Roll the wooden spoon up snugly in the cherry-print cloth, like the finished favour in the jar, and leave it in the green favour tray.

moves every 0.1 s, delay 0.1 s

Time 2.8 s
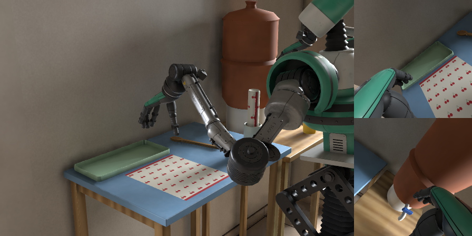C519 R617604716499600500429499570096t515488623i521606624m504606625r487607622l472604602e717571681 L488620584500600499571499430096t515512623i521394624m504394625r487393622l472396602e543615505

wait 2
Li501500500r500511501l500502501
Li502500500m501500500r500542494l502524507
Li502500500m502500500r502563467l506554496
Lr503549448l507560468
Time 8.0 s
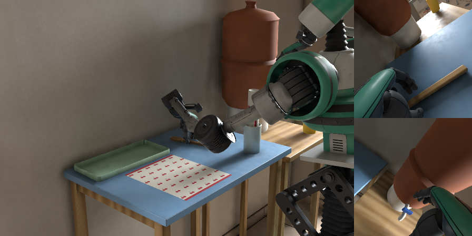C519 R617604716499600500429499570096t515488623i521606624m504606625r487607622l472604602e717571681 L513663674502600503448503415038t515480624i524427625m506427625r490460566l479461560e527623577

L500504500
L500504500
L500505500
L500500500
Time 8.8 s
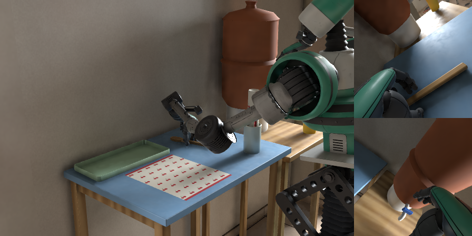C519 R617604716499600500429500570096t515488623i521606624m504606625r487607622l472604602e717571681 L513665675502600503448503415038t515480624i524427625m506427625r490460566l479461560e527623577

hold
Lt500498500i500501500m500501500
Lt500494500i500505500m500505500
hold
Lt500494500i500505500m500505500
Lt500494499i500505500m500505500
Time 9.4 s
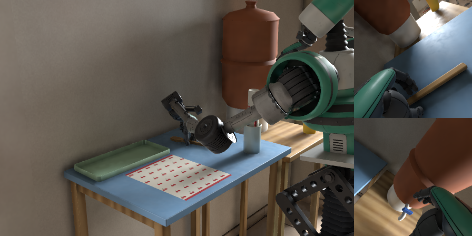C519 R617604716499600500429499570096t515488623i521606624m504606625r487607622l472604602e717571681 L512665674501600503448503415029t515476625i524431625m506432625r490460566l479461560e527623577

Lt500493499i500505500m500505500
Li500505500m500505500
Lt500496500i500505500m500505500
Lt500497500i500505500m500505500
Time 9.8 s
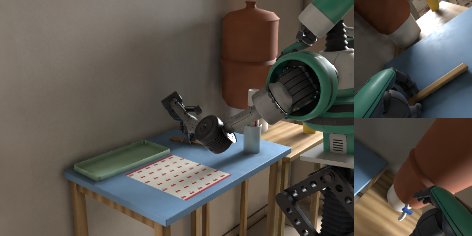C519 R617604716499600500429499570096t515488623i521606624m504606625r487607622l472604602e717571681 L512665674501600503448503415018t515470624i524437626m506437625r490460566l479461560e527623577

Lt500496500i500506500m500505500
Lt500496500i500506500m500505500
Lt500498499i500501499m500501499
Lt500492498i499503498m500503498r500500498l500500498
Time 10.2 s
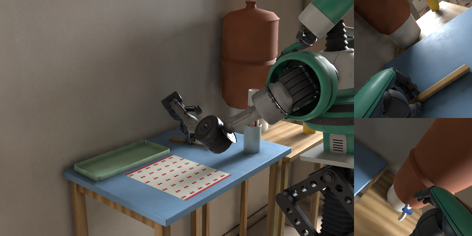C519 R617604716499600500429499570096t515488623i521606624m504606625r487607622l472604602e717571681 L513665675502600503448503415011t515468625i524442626m506442626r490460566l479461560e527623577

Lt501487496i499505498m500505497r500500497l501500497
Lt501485495i499507498m500506497r500500497
Lt501485495i499508498m500507497r500500497l501499497
Lr500500497
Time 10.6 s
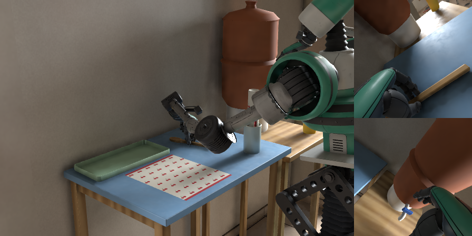C519 R617604716499600500429499570096t515488623i521606624m504606625r487607622l472604602e717571681 L512665674502600503448503415009t515466624i524442626m506442625r490460563l479461557e527623577

Li498508497r500500497l500500498
Lr500500497l500500498
hold
L500493500r500499497l500499498
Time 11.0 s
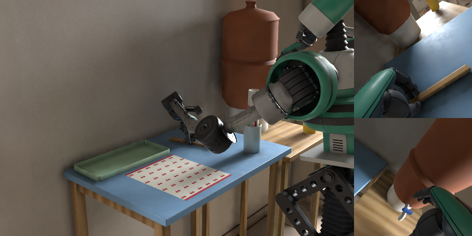C519 R617604716499600500429499570096t515488623i521606624m504606625r487607622l472604602e717571681 L513665674502600503448503415009t515467624i524443625m507442625r490460560l479460554e527623577

L500484500
L500472497500499500500
L500463491500497499500t502486496r499499499l500499498
L499467480500492499500
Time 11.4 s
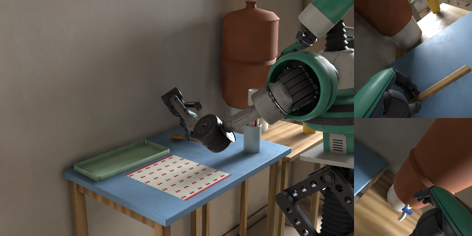C519 R617604716499600500429500570096t515488623i521606624m504606625r487607622l472604602e717571681 L512660674501600503448503414009t515467624i524443625m507442625r490459557l479460552e526622576

L497480467500485500500
L497492459499481500500m499507497r500499499
L497497456500481500500
L497499457500481499500
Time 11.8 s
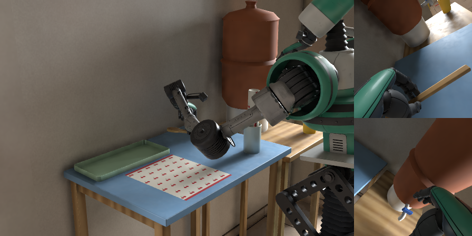C519 R617604716499600500429500570096t515488623i521606624m504606625r487607622l472604602e717571681 L512650661501600503468503405009t515467624i524443625m506442625r490458556l478459551e524623556

L497500457499481499500
L497500458499481499500
L497500457499481500500
L497500457499480500500
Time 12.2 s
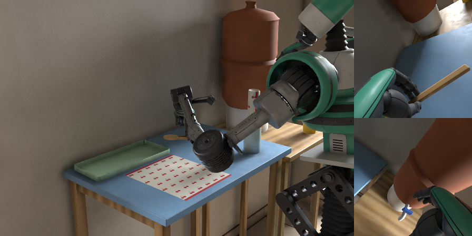C519 R617604716499600500429500570096t515488623i521606624m504606625r487607622l472604602e717571681 L510650645500600504492504400009t515467624i524443625m506443625r490458556l478459551e525623540

L497499457499480500500
L497500458500481500500
L497500458500481500500e508458453
L498500463499483500500e504448460
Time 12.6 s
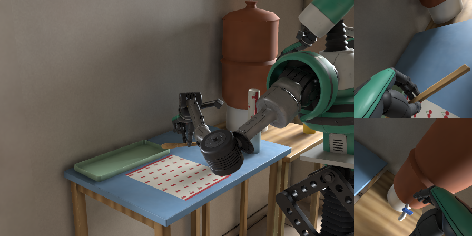C519 R617604716499600500429500570096t515488623i521606624m504606625r487607622l472604602e717571681 L509650627499600504520504402009t515467624i524443625m506443625r490458556l478459551e529614519

L500499472499487499500e502451473
L500500478499490499500e507473481
L500500479500491499500e517502483
L499501472500488500500e531527481
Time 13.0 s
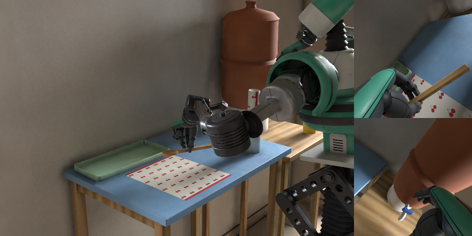C519 R617604716499600500429499570096t515488623i521606624m504606625r487607622l472604602e717571681 L508650614499600504541504409009t515467624i524443625m506443625r490458556l478459551e533598505

L497500463499484500500
L496500457499481500500
L496501455499480500500
L497508460499482500500
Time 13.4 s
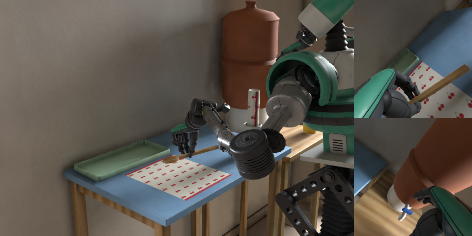C519 R617604716499600500429500570096t515488623i521606624m504606625r487607622l472604602e717571681 L507650601498600504558505418009t515467624i524443625m506443625r490458556l478459551e547609499

L497517468499485500500
L498523480499491500500
L499525491499496500500
L500518498e502499499
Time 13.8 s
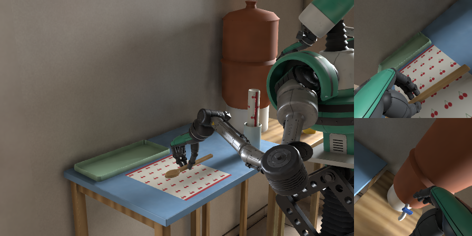C519 R617604716499600500429499570096t515488623i521606624m504606625r487607622l472604602e717571681 L506655588497600504573505432009t515467624i524443625m506443625r490458556l478459551e564616494

L501508500e499498500
hold
L500500500
hold
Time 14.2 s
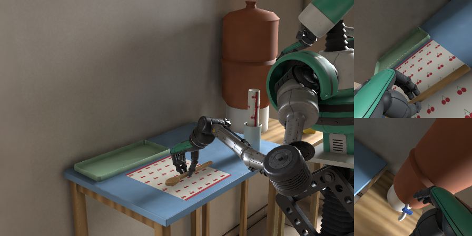C519 R617604716499600500429499570096t515488623i521606624m504606625r487607622l472604602e717571681 L507660588497600503574504433009t515467624i524443625m506443625r490458556l478459551e565616494

L499503501
L498506502
L497508502
L498508502500499500500
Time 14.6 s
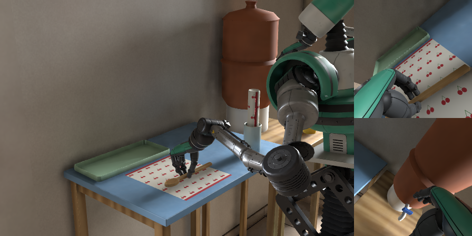C519 R617604716499600500429499570096t515488623i521606624m504606625r487607622l472604602e717571681 L506662588497600503574504433009t515467624i524443625m506443625r490458556l478459551e564616495

L500507500
L500506500
L500504500
hold
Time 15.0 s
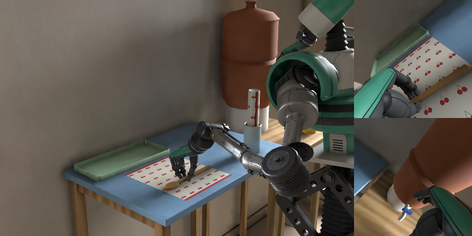C519 R617604716499600500429499570096t515488623i521606624m504606625r487607622l472604602e717571681 L506664589497600503574504433009t515467624i524443625m506443625r490458556l478459551e564617495

Lt502485495m500506498r500499500
hold
Lt502486496i499506498m500505498
Lt501494498i499503499m500503499
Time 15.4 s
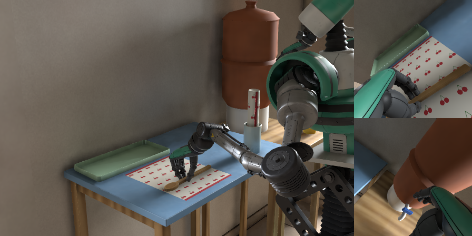C519 R617604716499600500429499570096t515488623i521606624m504606625r487607622l472604602e717571681 L506665589497600503574504433009t515467624i524443625m506442626r490457556l478459551e564617495

L500498500t500501500i499500500m500500499r500501500
L500496500t500501500i500499500m500499500
L500495500t500501500i500498500m500498500
L501489500t500502500i500498500m500498500
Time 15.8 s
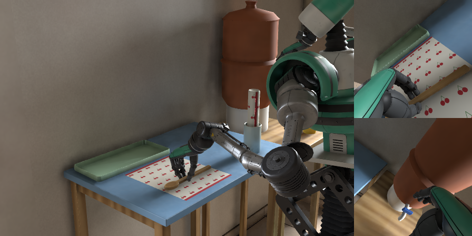C519 R617604716499600500429499570096t515488623i521606624m504606625r487607622l472604602e717571681 L506664589497600503574504433013t515469625i524441626m506441626r490458556l478459551e564617495

L501480500t500504500i500496500m499496500
L501471500t500509500i500490500m500490500r500500503l500500503
L500465500t500510500i500488500m500488500r500501504l500501503
L500473500t500506500r500501507l501502506
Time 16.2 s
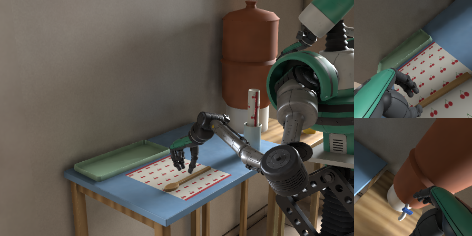C519 R617604716499600500429499570096t515488623i521606624m504606625r487607622l472604602e717571681 L506655589497600503574504433027t515475625i524434626m506433626r490458558l478459552e563616495

L500487500r500501505l500501504
Lr500501505l500500503
Lm500499500r500500502l500500502
Lr500500502
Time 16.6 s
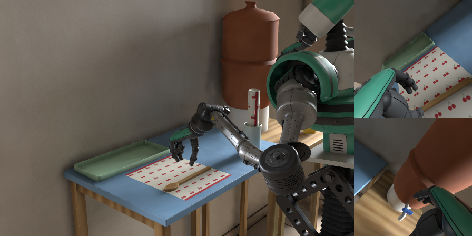C519 R617604716499600500429499570096t515488623i521606624m504606625r487607622l472604602e717571681 L506650588497600503575504433037t515479625i524427626m506427626r490460565l478460558e562616495

B499501500
Ll501500501 B496505500
B491510501
B487515501
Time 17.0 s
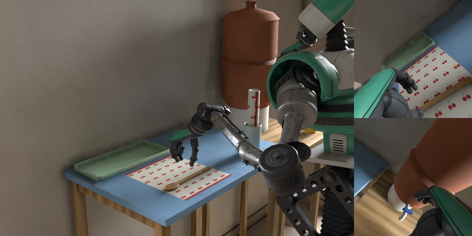C519 R617605715499600500429500570096t515488623i521606624m504606625r487607622l472604602e717571679 L506650587497600502575504433038t515479625i524427626m506427626r490460566l479460559e562616493

B483519501
B480524501
B476528502
B473531502
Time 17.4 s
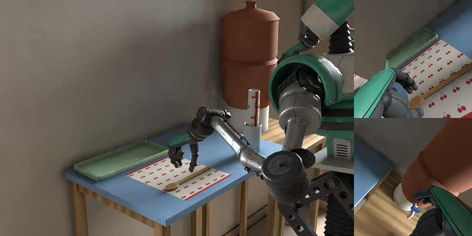C519 R615604702499600500428500570096t515488623i521606624m504606625r487607622l472604602e715571667 L505650574497600503575504434038t515479625i524427626m506427626r490460566l479460559e561616480

B470534502
B468537503
B466540503
B465541503
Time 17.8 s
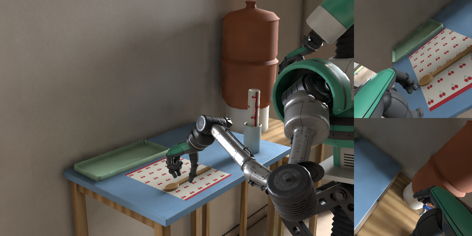C519 R614604685499600500428500569096t515488623i521606624m504606625r487607622l472604602e714571653 L504650556497600503575504434038t515479625i524427626m506427626r490460566l479460559e561616466

B464543502
B463543503
B463543503
B464541503
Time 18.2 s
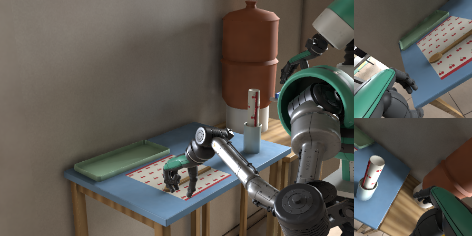C519 R611604662499600500427500569096t515488623i521606624m504606625r487607622l472604602e712571631 L502650532497600503576504435038t515479625i524427626m506427626r490460566l479460559e560616442

B465541502
B467539502
B469537502
B471533502
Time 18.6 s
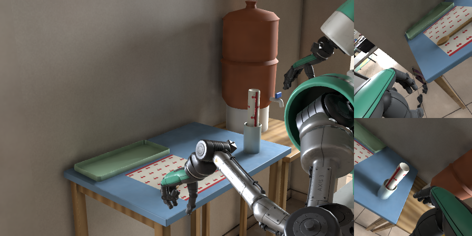C519 R609604637499600500427499568096t515488623i521606624m504606625r487607622l472604602e710571605 L501650507497600503576504435038t515479625i524427626m506427626r490460566l479460559e560616415

B473530502
L501499501 B477526502
B481523502
B485518501
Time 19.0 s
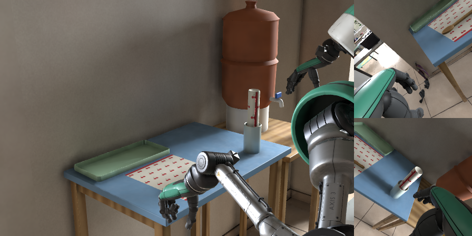C519 R608604622499600500426499568096t515488623i521606624m504606625r487607622l472604602e709571591 L501649491497600503577504436038t515479625i524427626m506427626r490460566l479460559e560616400

B488514501
B492508501
hold
hold
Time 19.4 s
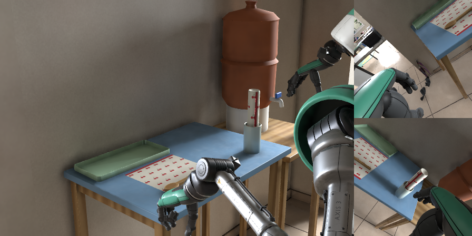C519 R607604617499600500426499568096t515488623i521606624m504606625r487607622l472604602e709571586 L501650486497600503577504436038t515479625i524427626m506427626r490460566l479460559e560616395

hold
hold
hold
hold
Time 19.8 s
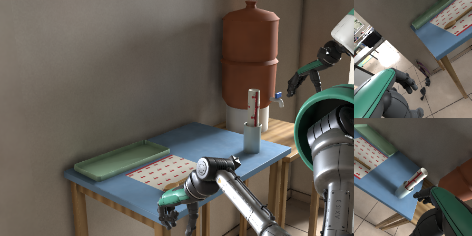C519 R607604618499600500426500568096t515488623i521606624m504606625r487607622l472604602e709571586 L501650486497600503577504436038t515479625i524427626m506427626r490460566l479460559e560616395

hold
hold
hold
R499500499499500501500
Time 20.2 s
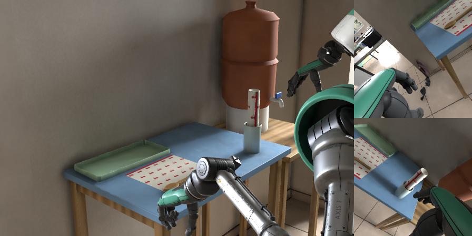C519 R607604618499600500426499568096t515488623i521606624m504606625r487607622l472604602e709571586 L501650486497600503577504436038t515479625i524427626m506427626r490460566l479460559e560616395

R496500497498501502500
R492500495495503504500
R488501492492504507500
R484502490489505510500
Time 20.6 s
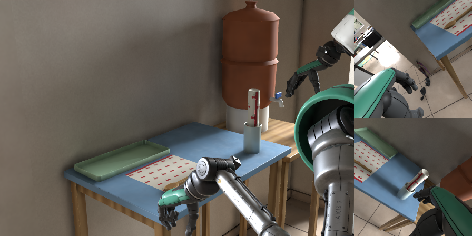C519 R604604616493600494429500570096t515488623i521606624m504606625r487607622l472604602e708572587 L501650486497600503577504436038t515479625i524427626m506427626r490460566l479460559e560616395

R480502486486506512500
R476500483483508514500
R473498481479510515500
R471497479476512516500
